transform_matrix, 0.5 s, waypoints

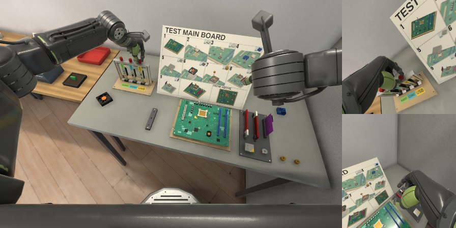R 420 -246 273, 56 9 -82, 23 -97 5, 19, tips 15 23 125, 15 70 125, 6 44 74, -10 40 66, -21 39 60. L 673 143 153, 0 0 -100, -97 25 0, 0, tips 7 -40 124, 23 -56 125, 7 -45 70, -10 -42 61, -22 -41 56. Base. Head 0 56. Camera 94 -1 584, 56 0 -83, 0 -100 0
right matrix: 0.796 0.235 0.558 0.420 0.224 -0.971 0.089 -0.246 0.563 0.054 -0.825 0.273; gripper: 0.019; thumb: 0.015 0.023 0.125; index: 0.015 0.070 0.125; middle: 0.006 0.044 0.074; ring: -0.010 0.040 0.066; little: -0.021 0.039 0.060
left matrix: -0.251 -0.968 0.001 0.673 -0.968 0.251 0.000 0.143 0.000 0.000 -1.000 0.153; gripper: 0.000; thumb: 0.007 -0.040 0.124; index: 0.023 -0.056 0.125; middle: 0.007 -0.045 0.070; ring: -0.010 -0.042 0.061; little: -0.022 -0.041 0.056
base: 0.000 0.000 0.000
head: 0.000 0.979

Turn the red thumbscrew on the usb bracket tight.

right matrix: 0.787 0.233 0.572 0.420 0.221 -0.971 0.091 -0.245 0.576 0.054 -0.815 0.273; index: 0.014 0.070 0.125; middle: 0.006 0.044 0.073; little: -0.021 0.039 0.058
left matrix: -0.255 -0.967 0.001 0.674 -0.967 0.255 0.007 0.143 -0.007 0.000 -1.000 0.153; gripper: 0.005; thumb: 0.009 -0.033 0.124; index: 0.022 -0.063 0.125; middle: 0.007 -0.045 0.068; little: -0.021 -0.041 0.055
